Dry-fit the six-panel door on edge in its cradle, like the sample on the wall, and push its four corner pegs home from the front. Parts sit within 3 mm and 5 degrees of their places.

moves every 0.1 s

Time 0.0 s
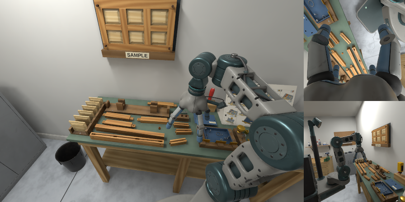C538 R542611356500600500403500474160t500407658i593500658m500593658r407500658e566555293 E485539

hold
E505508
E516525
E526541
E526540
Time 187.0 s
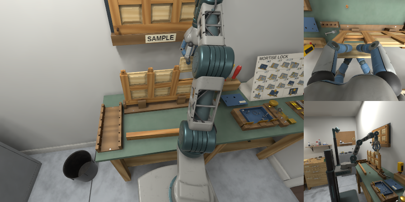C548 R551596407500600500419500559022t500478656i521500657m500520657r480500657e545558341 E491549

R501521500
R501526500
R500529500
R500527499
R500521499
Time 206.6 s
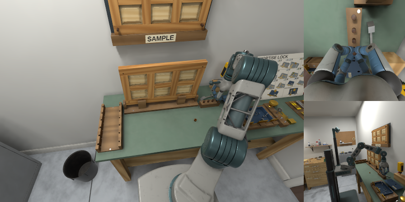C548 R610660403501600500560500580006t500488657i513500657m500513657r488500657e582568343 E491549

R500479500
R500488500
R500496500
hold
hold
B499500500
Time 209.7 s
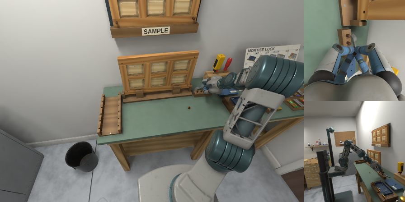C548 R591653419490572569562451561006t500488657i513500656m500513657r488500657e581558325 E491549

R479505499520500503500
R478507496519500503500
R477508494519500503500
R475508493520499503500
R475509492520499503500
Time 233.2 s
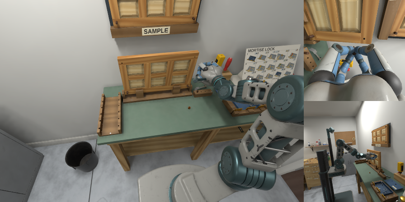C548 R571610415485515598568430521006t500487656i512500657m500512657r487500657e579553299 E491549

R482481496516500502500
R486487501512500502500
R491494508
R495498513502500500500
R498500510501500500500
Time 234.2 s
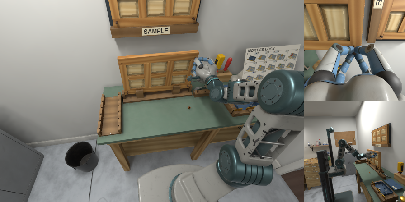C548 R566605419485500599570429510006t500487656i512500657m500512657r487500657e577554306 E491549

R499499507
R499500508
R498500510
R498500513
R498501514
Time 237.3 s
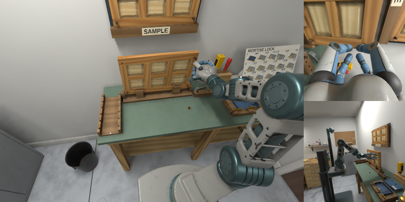C548 R568614418485521597565429526021t500480658i520500658m500520658r480500657e577553302 E491549

R507524501483499493500
R508522501483499493500
R509520501483498493500
R510518501483498493500
R512516501483498492500
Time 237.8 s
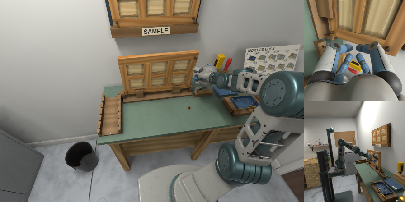C548 R572625419487548586556431547021t500480658i520500658m500520658r480500657e577553303 E491549

R513514501483497493500
R513513502483497493500
R513512502483497493500
R513511502483496493500
R513511503483496494500
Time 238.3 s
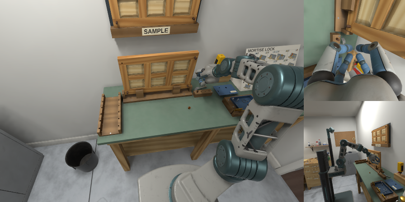C548 R580634419490576564542445572021t500480658i520500658m500520658r480500657e577555311 E491549

R512513504483496494500
R509515505483496495500
R507517505483496495500
R504519506483496495500
R501521507483495495500
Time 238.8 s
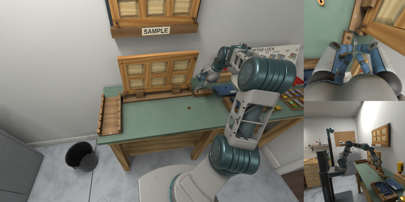C548 R584643421494593536531468589021t500480658i520500658m500520658r480500657e577560328 E491549

R499524508483495495500
R499525508483496495500
R497526509484497496500
R496525508485498497500
R497520506487499498500
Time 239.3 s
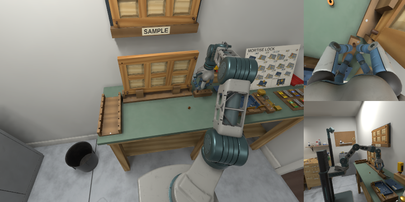C548 R583656424499600506524494597021t500480658i520500658m500520658r480500657e573572349 E491549

R497513503491500498500
R498507501
R499502500499500499500
hold
hold
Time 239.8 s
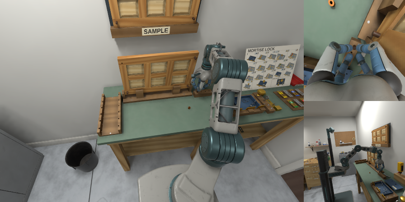C548 R583659424500600500524500597021t500480658i520500658m500520658r480500657e571577355 E491549

R500508500
R500515500
R500518500
R500515500
R500509499
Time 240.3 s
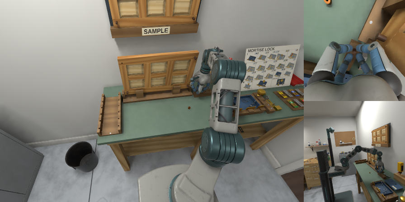C548 R583666424500600500524500597021t500480658i520500658m500520658r480500657e571579357 E491549

hold
hold
Rt500506500i495500500m500495500r504500501
hold
Rt500506499i495500500m500495500r504500500
Rt500506500i495500500m500495500r506500500
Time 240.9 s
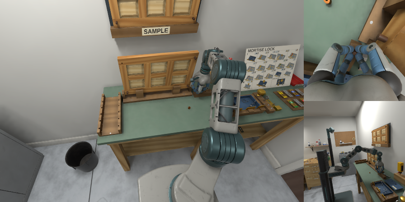C548 R583666424500600500524500597011t500486658i516500658m500516658r483500658e571579357 E491549

Rt500506500i495500500m500495500r506500500
Rt500500499i499500500m500499500
Rt500504498i495500498m500494498r504500498
Rt500510494i486500492m500485492r512500492
Rt500515492i479500487m500478487r520500487
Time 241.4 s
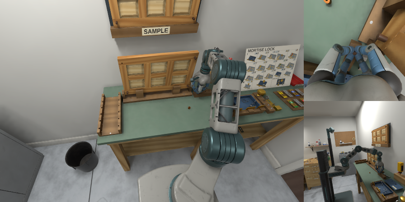C548 R583666424500600500524500597007t500488658i514500658m500514658r487500658e571579357 E491549

Rt500516491i476500486m500476485r522500486
R500498500i477500486
R500489500
R500479500
R500476500
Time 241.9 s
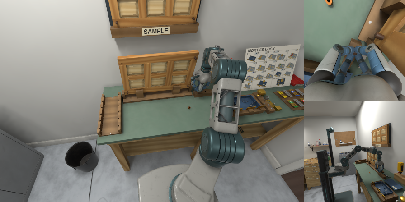C548 R583662424500600500524500597006t500489657i513500657m500513658r488500657e571577356 E491549

R500478500
R500487500
hold
R500500500
hold
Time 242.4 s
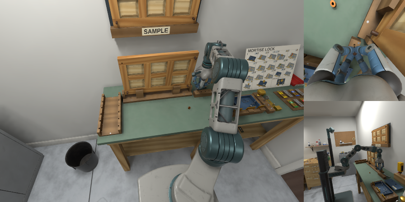C548 R583656424500600500524500597006t500489657i513500657m500513658r488500657e570576355 E491549

R499499499501500500500
R495496492504501501500e505489483
R490491482508503502500
R482485470512504502500
R472481462515505503500
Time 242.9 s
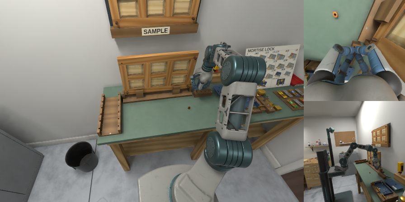C548 R576652416499599514528487595006t500489657i513500657m500513658r488500657e571566342 E491549

R466478460516505504500
R464476463516505505500
R460475471515505505500
R457473477515505506500
R456472484516505506500
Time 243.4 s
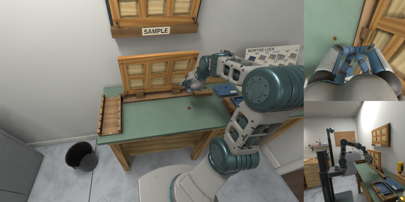C548 R555638400494589545539461583006t500489657i513500657m500513658r488500657e569552308 E491549

R455471490517505506500
R453471496516505506500
R453472499516504506500
R453472502516504507500
R453473504517504507500
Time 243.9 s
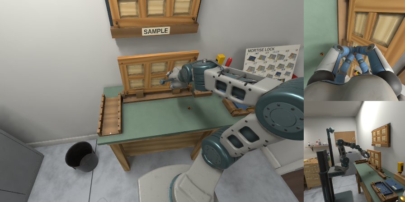C548 R530621400489570571552444564006t500489657i513500657m500513658r488500657e569552295 E491549

R452475505517503506500m500476485
R451477505517503506500
R450479505517503507500
R448481504517503506500
R447484502517502506500
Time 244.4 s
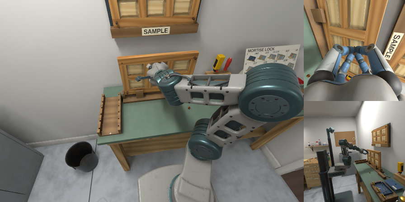C548 R506610403486546588561435544006t500489657i513500657m500513658r488500657e562553305 E491549

R446487499517502506500
R445491496517501505500
R444496493516501504500
R445500491516501503500
R448502490516501502500
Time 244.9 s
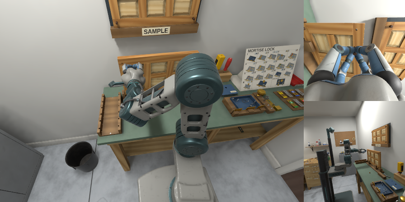C548 R476605400485517597568431523006t500489657i513500657m500513658r488500657e527552314 E491549

R458504492515500502500
R471505497512500501500
R486505506507501500500t500514492m501475484
R495503513
R500501510
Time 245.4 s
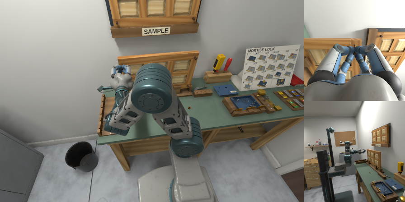C548 R462606401485500599570429510006t500489657i513500657m500513658r488500657e502560315 E491549

hold
R500500500
hold
Re510506501
R500500502
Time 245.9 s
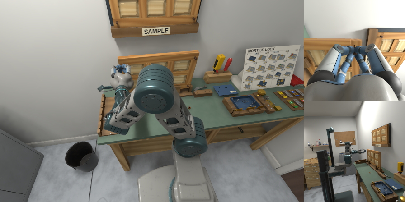C548 R462606402485500599570429510006t500489657i513500657m500513658r488500657e503561316 E491549

R500500503
R497501505
R497500506
R500499507
R499500508
